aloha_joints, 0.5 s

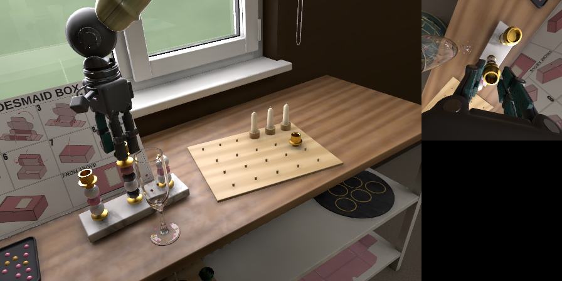R joints 127 -2 39 88 142 51 143, 760 121 942, 0 1 -100, 100 -2 0, 37. Torso joints 613. Camera 207 423 1286, 59 -62 -51, -75 -65 -8
[2.213, -0.035, 0.673, 1.540, 2.485, 0.895, 2.504, 0.33, 0.613]

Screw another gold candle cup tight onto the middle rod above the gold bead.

[2.151, 0.035, 0.781, 1.537, 2.328, 0.970, 2.022, 0.33, 0.613]
